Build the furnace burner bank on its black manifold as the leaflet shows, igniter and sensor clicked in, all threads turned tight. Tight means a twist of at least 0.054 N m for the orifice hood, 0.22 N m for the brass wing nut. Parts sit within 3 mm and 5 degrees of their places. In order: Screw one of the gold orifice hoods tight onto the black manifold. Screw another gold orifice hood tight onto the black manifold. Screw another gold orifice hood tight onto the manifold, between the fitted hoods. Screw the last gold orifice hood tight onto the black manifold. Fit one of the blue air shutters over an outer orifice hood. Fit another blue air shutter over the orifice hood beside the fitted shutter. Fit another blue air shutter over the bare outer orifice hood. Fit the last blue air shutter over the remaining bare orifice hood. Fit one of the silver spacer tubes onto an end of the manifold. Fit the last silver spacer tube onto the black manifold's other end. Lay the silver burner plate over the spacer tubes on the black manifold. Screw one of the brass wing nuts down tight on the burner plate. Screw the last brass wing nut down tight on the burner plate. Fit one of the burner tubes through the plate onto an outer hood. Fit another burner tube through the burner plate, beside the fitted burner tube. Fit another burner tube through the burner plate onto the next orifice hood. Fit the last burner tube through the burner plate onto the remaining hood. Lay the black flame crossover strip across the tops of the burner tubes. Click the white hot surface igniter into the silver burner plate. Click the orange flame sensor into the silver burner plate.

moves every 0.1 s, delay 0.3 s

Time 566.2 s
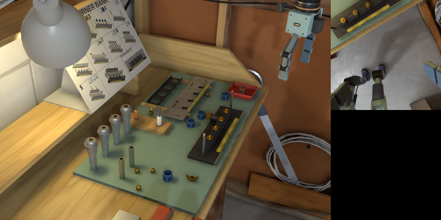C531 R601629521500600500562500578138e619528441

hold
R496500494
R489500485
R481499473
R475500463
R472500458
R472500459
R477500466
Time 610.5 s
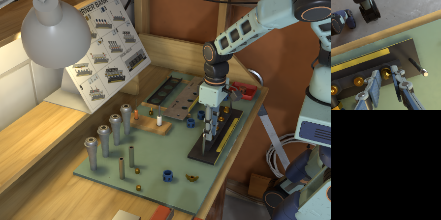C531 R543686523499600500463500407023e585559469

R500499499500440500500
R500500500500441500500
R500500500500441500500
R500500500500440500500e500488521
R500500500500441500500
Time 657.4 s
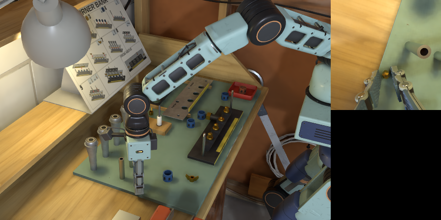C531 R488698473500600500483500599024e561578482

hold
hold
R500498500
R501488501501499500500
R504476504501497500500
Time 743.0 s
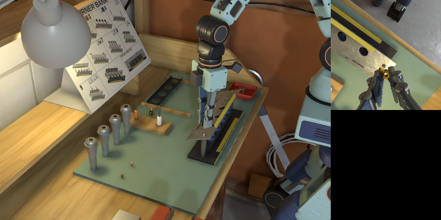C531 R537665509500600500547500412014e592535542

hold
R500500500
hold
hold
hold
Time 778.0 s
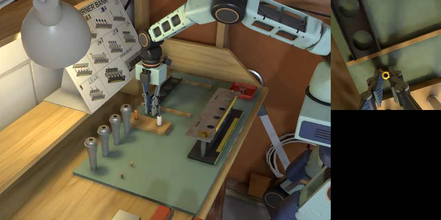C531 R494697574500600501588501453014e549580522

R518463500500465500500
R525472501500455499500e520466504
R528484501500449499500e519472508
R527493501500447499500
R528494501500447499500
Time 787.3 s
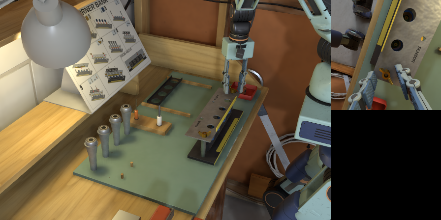C531 R568674578501600500402501479047e579541518

R500500500500456500500
R500499500500447500500
R500499500500445500500
R500500500500445500500e519487519
R499500500500444500500
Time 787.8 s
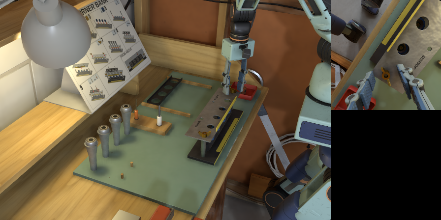C531 R568674578500600500415500447048e581540519

R500499501500444500500
R500499500500445500500
R500500500500446501500
R500500500500445501500
R500500500500445500500
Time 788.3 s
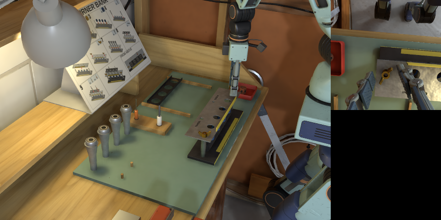C531 R568674578501600501504501400048e590535528

R500500500500444500500
R500500500500445500500
R500500500500445500500
R500500500500445500500
R500500500500445500500
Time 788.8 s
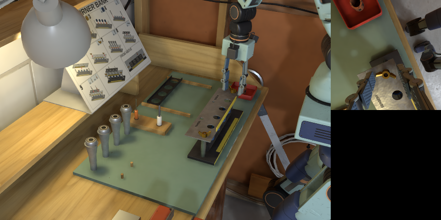C531 R568674578500600501588501453048e596532535

R500500500500445500500
R500500500500444499500
R500500500500444499500
R500500500499445500500
R500500500499445500500
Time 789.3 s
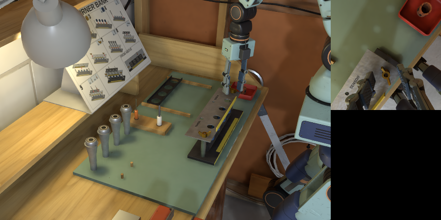C531 R568674578499600500585500552048e601531541

R500500500500445500500
R500500500500444500500
R500500500500445500500
R500500500500444500500
R500500499500445500500
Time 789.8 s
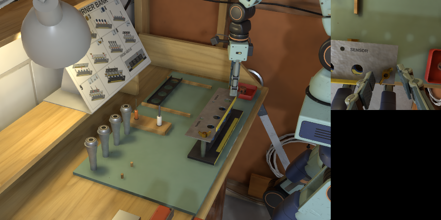C531 R568674578500600500496500600048e605531546

R500500500500445500500
R500500500499444500500
R500500500499445500500
R500500500500449500500
R500500500500469501500
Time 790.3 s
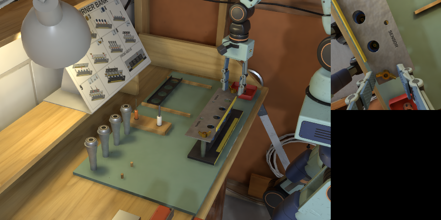C531 R568674578500600500411500546048e608531550

R500500500500489501460
R500500500500499500460
R500500500500500500460
R500500500500500500463
hold
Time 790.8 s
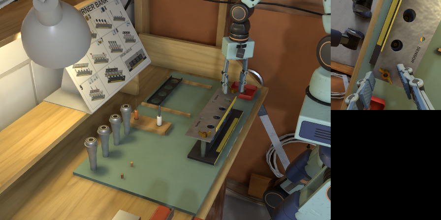C531 R568674578500600500403500478047e611531553

hold
R500500500500504500500
R500500500500524500500
R500500500500545500500
R500500500500554500500
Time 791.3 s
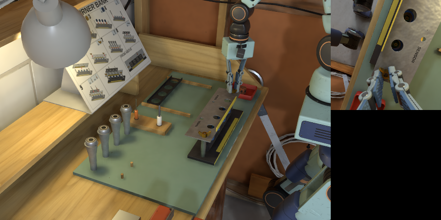C531 R568674578500600500403500478014e611531553

R500500500500555500500
R500500500500556500500
R500500500500555500500
R500500500500556500500
R500500500500555500500
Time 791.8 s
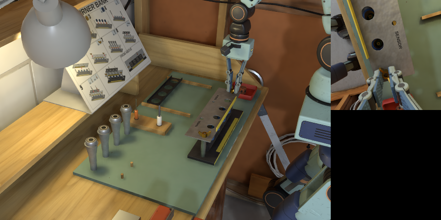C531 R568674578500600500414500551014e609531550

R500500500500556500500
R500500500500556500500
R500500500500555500500
R500500500500555500500
R500500500500556500500
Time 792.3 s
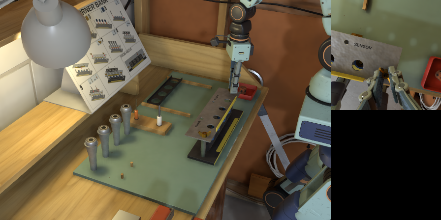C531 R568674578500600500502500600014e605531545

R500500500500556500500e490501489
R500500500500556500500
R500500500500555500500
R500500500500555500500
R500499500500556500500
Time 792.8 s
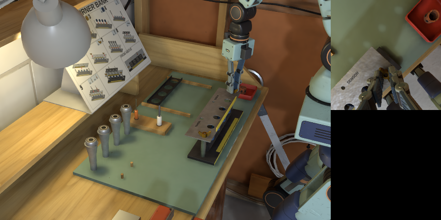C531 R568674578500600500588500548014e601531540

R500499500500555500500
R500499500500556500500
R500499500500555500500
R500499500500556500500
R500499500500555500500
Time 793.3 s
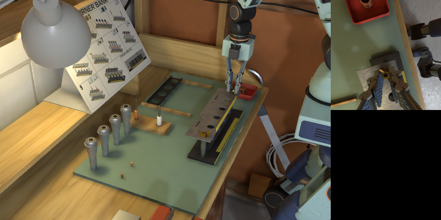C531 R568674578500600500585500448014e596532535

R500499500500555500500
R500499500500556500500
R500499500501555499500
R500499500500555499500e481511480
R500499500500556500500
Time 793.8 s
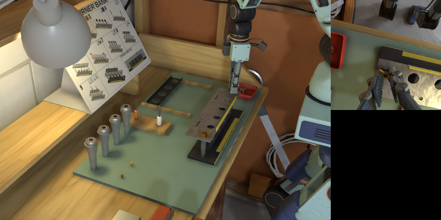C531 R568674578500600500497500400014e590534529

R500499500500556499500
R500499500500551499500e471523472
R500499500501532499500
R500499500501511499500
hold
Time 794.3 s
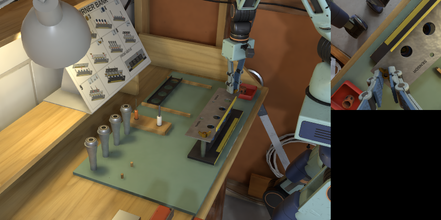C531 R568674578500600500412500453014e581540519

hold
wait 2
R500498500
hold
hold
R500498500500500500534
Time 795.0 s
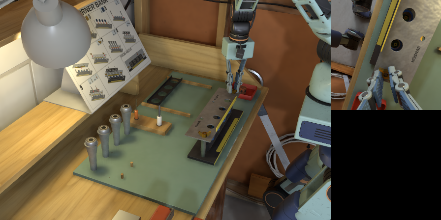C531 R568674578500600500402500479014e575545513

hold
hold
hold
hold
hold
R500501500500486500500
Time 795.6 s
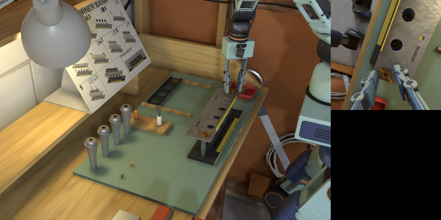C531 R568673578500600500402500479041e576545513

R500501500500463500500
R501500500500447500500
R501500500500442500500
R500500500500441500500
R499500500500441500500
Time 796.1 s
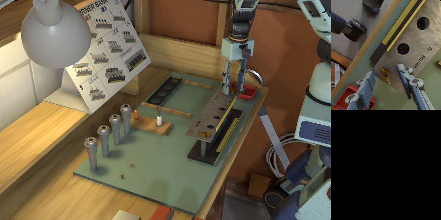C531 R568674578500600500416500445048e578542516

R500500500500441500500
R500500500500441500500
R500500500500441500500
R500500500500441500500
R500500500499441500500
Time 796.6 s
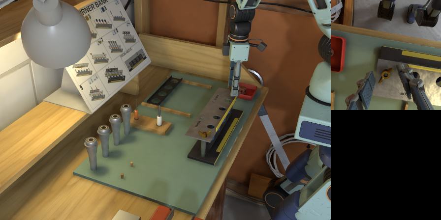C531 R568674578500600501512501401048e588536526

R500499500499440500500
R500499500500440500500
R500500500500441500500
R500500500500441500500
R500500500500442500500
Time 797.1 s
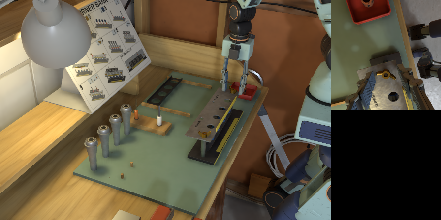C531 R568674578500600500595500468048e595533534

R500500500499441500500
R500500500499441500500
R500500500500441500500
R500500500500441500500
R500500500500440500500
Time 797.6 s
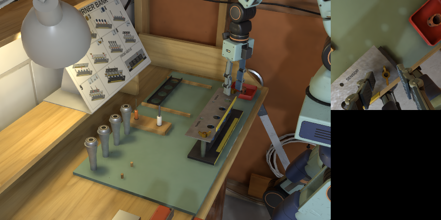C531 R568674578500600500570500571048e600531540

R500500500500441500500
R500500500500441500500
R500500500500441500500e505500506
R500500500500441500500
R500500500500441500500
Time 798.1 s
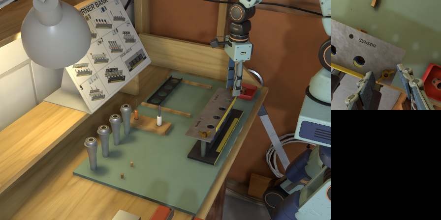C531 R568674578500600500466500594048e605531545

R500500500500440500500
R500500500500441500500
R501500500500455500500
R501500500500478500500
R500500500500494500460
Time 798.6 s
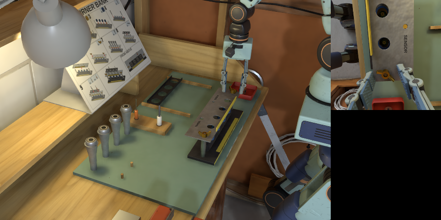C531 R568674578500600500400500509048e608531550

R500500500500500500460
R500500500500501500460
R500500500500501500465
hold
hold
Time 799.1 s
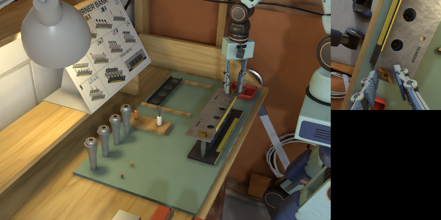C531 R568674578500600500402500479028e610531551

R500500500500514500500
R500500500500537500500
R500500500500554500500
R500500500500559500500
R500500500500559500500
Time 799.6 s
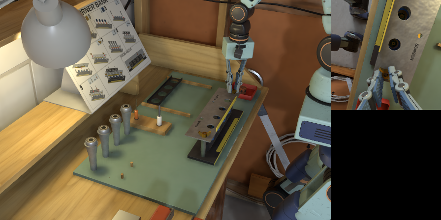C531 R568674578500600500400500495014e609531551

R500500500500560500500
R500500500500559500500
R500500500500559500500
R500500500500559500500
R500500500500560500500
